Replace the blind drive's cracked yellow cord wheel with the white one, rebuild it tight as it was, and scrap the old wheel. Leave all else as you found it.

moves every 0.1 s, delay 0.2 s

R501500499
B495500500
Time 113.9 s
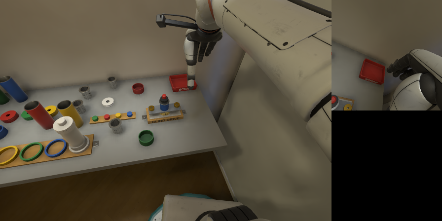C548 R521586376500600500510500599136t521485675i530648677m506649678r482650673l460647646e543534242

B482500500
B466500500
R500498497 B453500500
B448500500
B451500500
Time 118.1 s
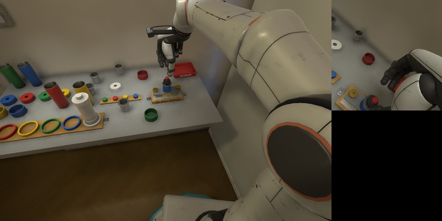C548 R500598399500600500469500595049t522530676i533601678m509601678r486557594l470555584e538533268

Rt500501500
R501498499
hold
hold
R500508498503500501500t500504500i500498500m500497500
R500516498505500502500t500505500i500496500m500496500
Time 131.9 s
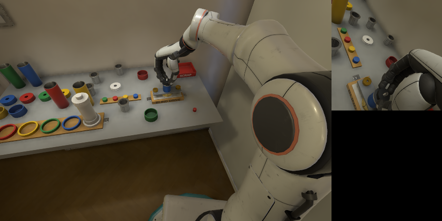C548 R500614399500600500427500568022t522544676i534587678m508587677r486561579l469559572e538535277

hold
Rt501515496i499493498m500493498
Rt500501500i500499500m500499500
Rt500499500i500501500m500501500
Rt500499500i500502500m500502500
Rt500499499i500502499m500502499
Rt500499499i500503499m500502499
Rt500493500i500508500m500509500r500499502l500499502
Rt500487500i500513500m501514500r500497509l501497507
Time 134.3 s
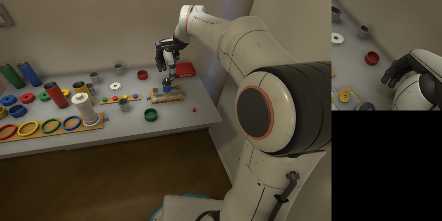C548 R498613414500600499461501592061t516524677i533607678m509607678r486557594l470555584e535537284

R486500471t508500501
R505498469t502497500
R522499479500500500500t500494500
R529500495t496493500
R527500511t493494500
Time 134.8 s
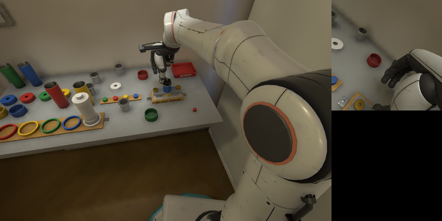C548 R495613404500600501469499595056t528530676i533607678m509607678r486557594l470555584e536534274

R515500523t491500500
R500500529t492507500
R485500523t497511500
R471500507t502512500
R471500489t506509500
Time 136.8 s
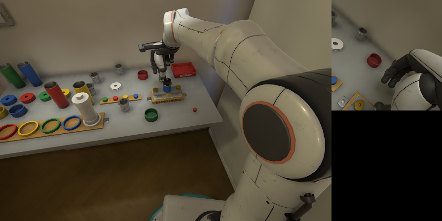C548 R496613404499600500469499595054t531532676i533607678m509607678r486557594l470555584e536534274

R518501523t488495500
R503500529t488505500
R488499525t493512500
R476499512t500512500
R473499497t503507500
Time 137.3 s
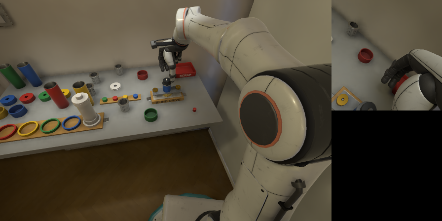C548 R499613414500600499469500595064t515522677i533607678m509607678r486557594l470555584e535537283

R478499483t505502500
R490499475t504500500
R504500473t503497500
R516500478
R525499488t500497500
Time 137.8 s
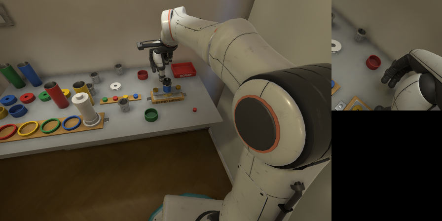C548 R491613406500600500469500595056t522530676i533607678m509607678r486557594l470555584e535535277

R527499502t498497500
R524499517
R516500520t497503500
R507500512t499506500
Rt501506500
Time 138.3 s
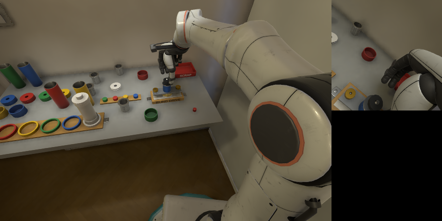C548 R503613409500600500469500595063t520523677i533607678m509607678r486557594l470555584e536535277

Rt501504499
Rt502503499
hold
Rt503501500
R502499499t502504501i500495500m500495500
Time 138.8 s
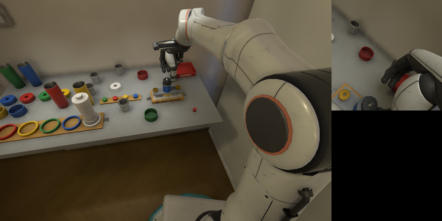C548 R503613409500600500469500595058t519528676i533607678m509607678r486557594l470555584e536535278

R506499499t502503501
R508498493t501503501i500495500m500495500
R505499482t501504500i500494500m500495500
R498499476t500505500m500495500
R490499477t500505500i500494500m500494500
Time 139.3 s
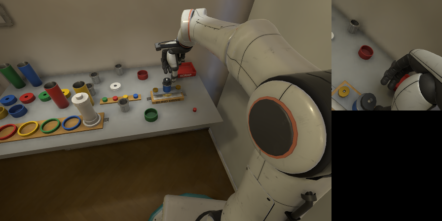C548 R505613406500600500469500595048t521532677i533600678m509601678r486557594l470555584e537534274

R488499484t500504500i500494500m500495500
R492499492t500505500i500494500m500494500
R497499497t500505500i500494500m500494500
Rt500505500i500494500m500494500
Rt500505500i500494500m500494500
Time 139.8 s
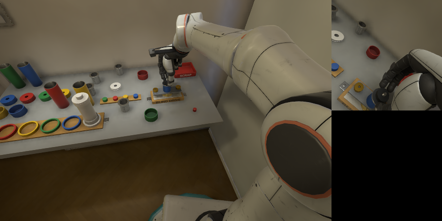C548 R500613399500600500469500595029t522540677i533590678m509591678r486557594l470555584e538533268

Rt500501500i500498500m500499500
Rt500507498i499496498m500497498r500500499
Rt501513496i499494497m500494497r500500496l501501497
Rt501518495i499491497m499491496l501501496
Rr500500496
Ri498491498r500500496l501501496
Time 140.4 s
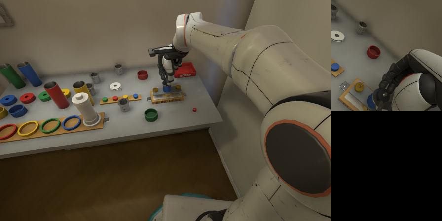C548 R500613399500600500469500595024t521543676i534588678m509589678r486557590l470556581e538533269

R500498499r500500496
R500496499r500501496l500501497
R501495499i499491497r500501496l500501497
hold
Rr499501496l500501497
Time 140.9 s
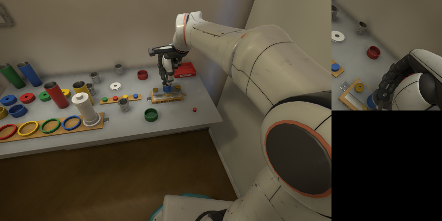C548 R500612399500600500469500595024t521543676i534587678m508589678r487558584l470558576e538533268

hold
hold
R501491499t502517495r500502498l500501498
R501482499
R501471498
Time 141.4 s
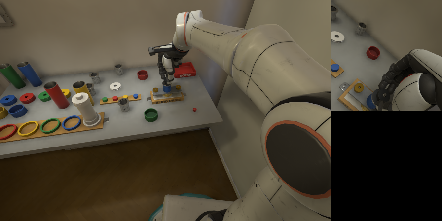C548 R500610399500600500469500595024t521543676i534587678m508589678r486559580l469559573e538533268

R501467494r499502499
R502475486
R504491479
R505512473
R505527470
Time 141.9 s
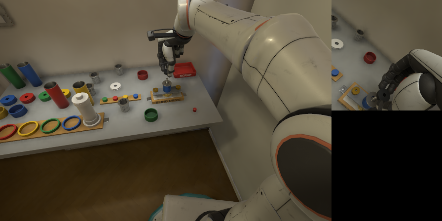C548 R501600393500600501469499595024t521543676i534587678m508589678r485561579l469560572e539533262

R504538468
R505542469
R505543470
R505543471
R504539475
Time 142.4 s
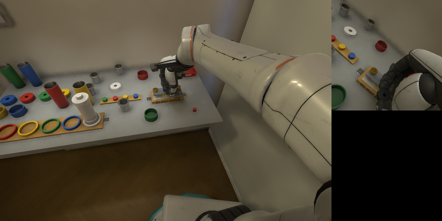C548 R503619378500600500469500595024t521543676i534587678m508589678r485561579l469560572e542533249

R504537478
R502529486
R501518494
R501509499
hold
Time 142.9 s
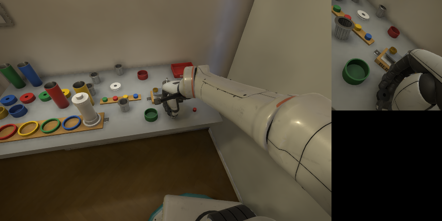C548 R505636368500600500469500595024t521543676i534587678m508589678r485561579l469560572e543533245

hold
R500500500t502512497i498493498m500494498
Rt501504499i499498499m500498499
Rt500499500i500501500m500501500
Rt500499500m500501500
R501500499t500498500i500501500m500502500
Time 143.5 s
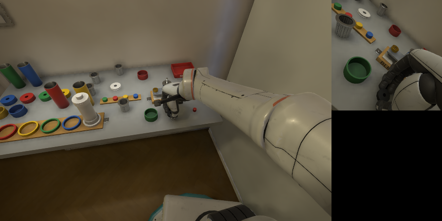C548 R504636368500600500469500595025t521542676i534588678m508589678r485561579l469560572e543533245

R501498499t500498500i500502500m500502500
R501490499t500494500i500508500m500506500r500499502l500499502
R501480500t500489500i500513500m500511500
R501466500t500485500i500516500m500515500r500497508l501497507
R500457501t500488500i500513500m500513500r500498506l502496506
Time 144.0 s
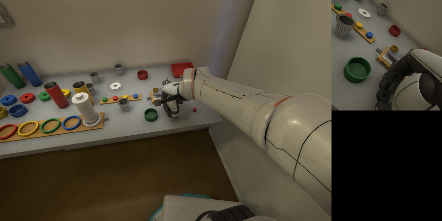C548 R505632368500600500469500595041t521535676i534597678m508597678r486560581l468559573e544534243

R500451503i500507500r501496506l501498507
R499450507r500498505l500500504
R498454515l500501504
R497461523r500500503
R497478532r500501502l501500502
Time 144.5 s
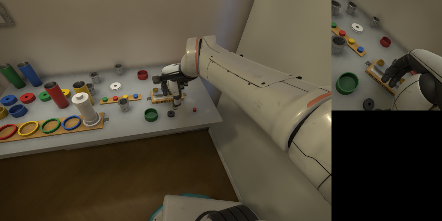C548 R504608372500600501469499595065t521523676i534609678m508610678r486556591l469556582e544534241

R495491539r500501502l501499501
R495504544r500501502l501499501
R495511545
R496516537
R497516524
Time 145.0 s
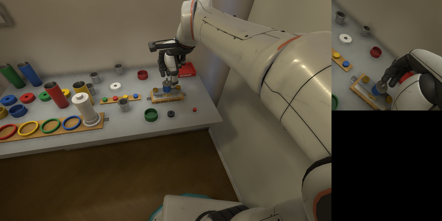C548 R502603390500600499469501595065t521523676i534609678m508610678r486557593l470555585e539533262

R499510511
R500503503
hold
hold
R501509499t500505500i500495500m501495500
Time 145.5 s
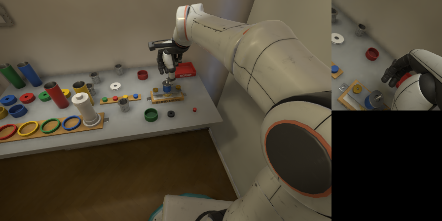C548 R500609399500600499469501595065t521523676i534609678m508610678r486557594l470555585e538533268

R501519500
R500521500i500495500m500495500
R500515499t500504500i500495500m500495500
R501507499i500495500m500495500
R501503499t500503500i500494500m500495500
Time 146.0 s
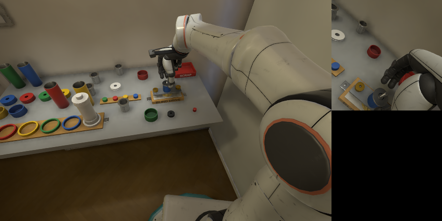C548 R500616399500600500469500595054t521528676i534603678m509604678r486557594l470555585e538533269

Rt500503500i500495500m500495500
Rt500504500i500494500m500495500
Rt500504500i500494500m500495500
Rt500504500i500494500m500495500
Rt500504500i500499500m500495500
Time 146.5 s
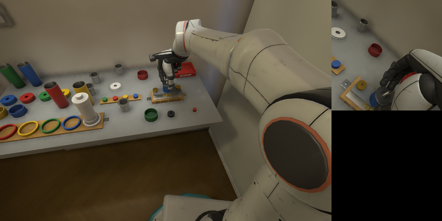C548 R500617399500600500469500595040t521534676i534594678m509595678r486557594l470555585e538533269

Rt500499500m500495500
Rt500502499i499496499m500499499
Rt500506499i499494499m500498499r500501497l500501497
Rt501508499i499494499m500497498r500500496l501500496
Rt501506499r500500496l501501496
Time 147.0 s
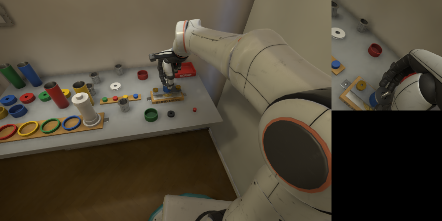C548 R500617399500600500469500595036t521535676i534593678m509592678r486557594l470555585e538533269

Rr500500496l501501496
Rr500500496
R501497499r500501496l500501497
R501491499r500501496l500501497
R501483498t501506499i499494498r499501496l500501497
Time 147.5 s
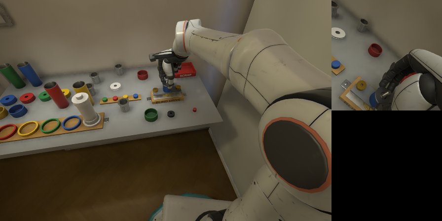C548 R500617399500600500469500595035t521536676i534592679m509592678r486557587l470557578e538533269

R501472498t501508499r499501496l500501497
R501466496t501506499i499496499m500498500l500501497
R502469487t501507499r500502498
R504479476t501506499
R506497466i500495499r500502499
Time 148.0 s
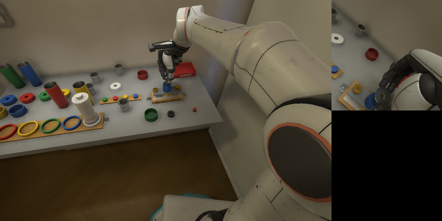C548 R501604397500600500469500595035t521535676i533592678m509592678r486559581l469559573e538533265

R507512459t501507499
R507525457t500506499r499501499
R506532461t500507499
R505538469t501508499i499494499
R504542476t501509498i499494498m500497498r500501499
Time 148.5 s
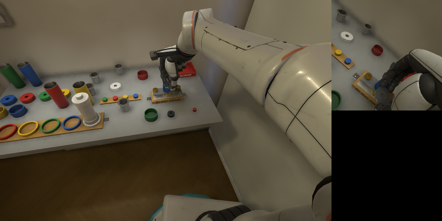C548 R504611377500600501469499595035t521535676i534592678m509592678r485561580l469559573e543533246

R503543484t501508499m500498499
R501541491t501507498i499495498
R501530497t501507499i499496499
R501520499500501500500t501508498i499495499
R501508500t501509498
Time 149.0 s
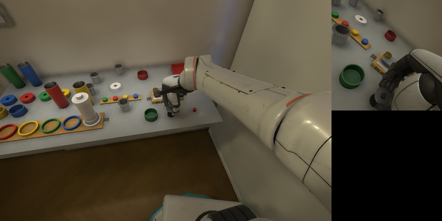C548 R505632369500600500469500595035t521535676i534591678m509591678r486561580l469559573e543534244

R500502499500500500500t501508499
Rt501506499i499495499m500499500
hold
R501500500
hold
Rt501503500i500498500
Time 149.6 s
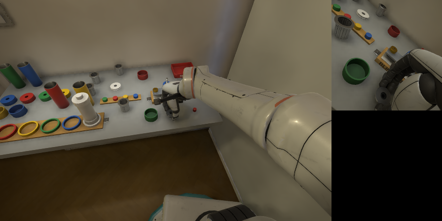C548 R505635369500600500469500595035t521535676i534592678m509592678r486561580l469559573e543533245

R500499500t500500501i501500500m500499500
Rt500499500i500501500m500501500
Rt500499500i500502500m500502500
Rt500498499i499503500m500503500
Rt500497500i500503500m500504500
R501494500t500492500i500510500m500510500r500497504l500499502
R501486499t500492500i500512500m500512500r500496505l501497508
